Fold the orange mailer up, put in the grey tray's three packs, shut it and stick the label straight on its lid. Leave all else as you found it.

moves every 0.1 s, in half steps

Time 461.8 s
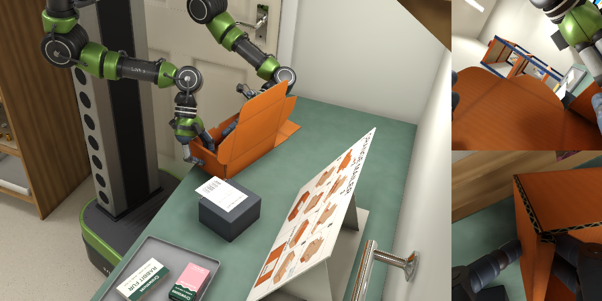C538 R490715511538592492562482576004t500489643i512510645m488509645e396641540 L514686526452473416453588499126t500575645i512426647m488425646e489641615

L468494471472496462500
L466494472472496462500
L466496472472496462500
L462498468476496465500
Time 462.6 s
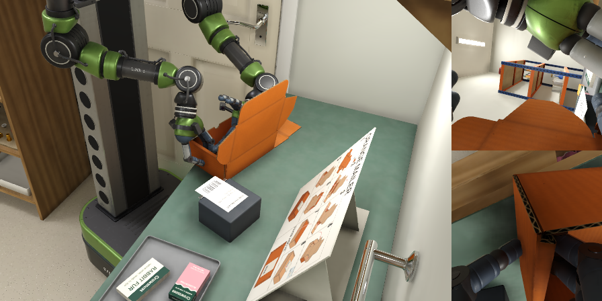C538 R490715511538592492562482576004t500489643i512510645m488509645e396641540 L501686512445470422483596475126t500574645i512426647m488425646e485642616

L460506446
L471502463t500502500
L485498483t500504499
L494496496t500506498
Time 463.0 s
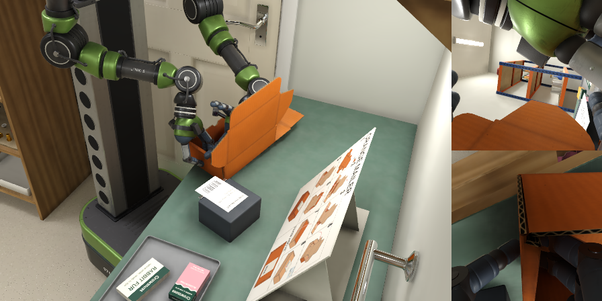C538 R489715511538592492562482576004t500488643i512509645m488507644e396641540 L497686506445471421484596476126t500573646i512426647m488425646e486641614

L499494503
L499494503t500505498
L500492504
L499492503
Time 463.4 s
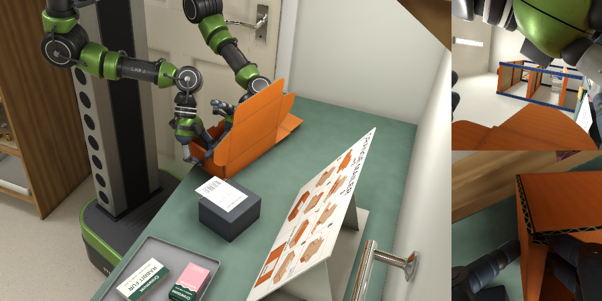C538 R490715511538592492562482576004t500488643i512509645m488508644e396641540 L497685506445471421484596476126t500576645i512426647m488425646e485642614

L500492504
L501490502t500499500
L502490504t500498501
L501490502
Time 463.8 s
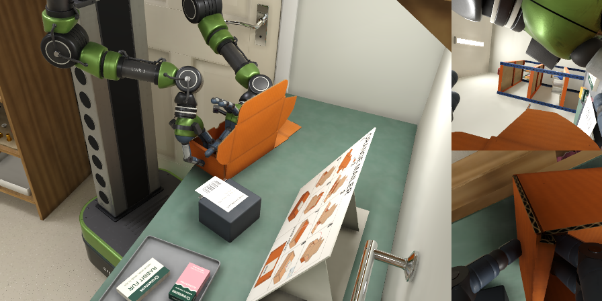C538 R490715511538592492562482576004t500488643i512509645m488509645e396641540 L497683506446471421484596476126t500576645i512426647m488425646e485642615

L500492504
L499492503t500499500
L500492504t500499500
L499492503
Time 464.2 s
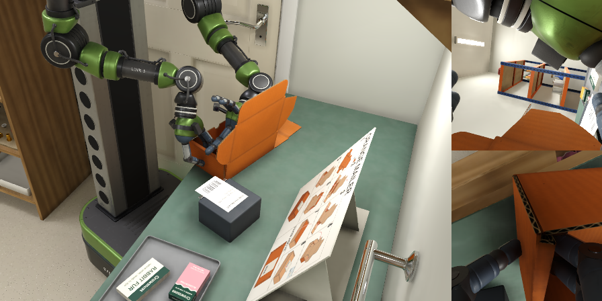C538 R490715511538592492562482576004t500488643i512509645m488509645e396641540 L497682507446471421483596476126t500575645i512426647m488425646e484642616

L499492503
L499494503
hold
hold
hold
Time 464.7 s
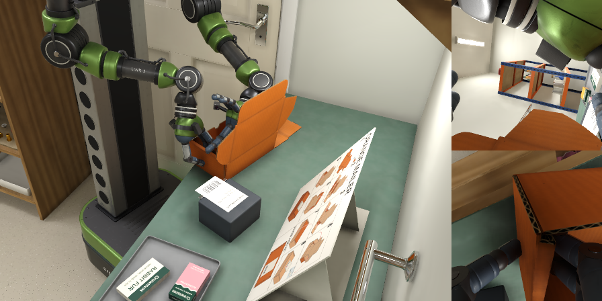C538 R490715511538592492562482576004t500488643i512509645m488509645e396641540 L497681507446471421483596476126t500575645i512426647m488425646e484642616

L500510500
L502520499500498500500
L503528501
L503526501
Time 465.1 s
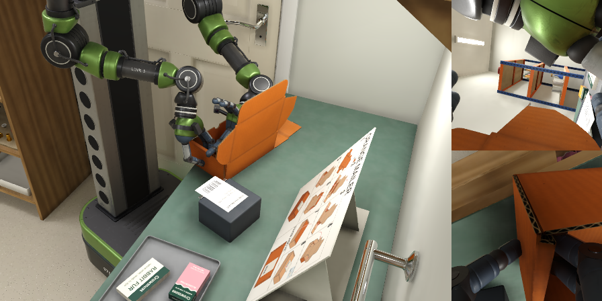C538 R490715511538592492562482576004t500488643i512509645m488509645e396641540 L498685507446471421483596476126t500575645i512426647m488425646e485642615

L504522503
L502520504
L502522504
L502524504t500508497
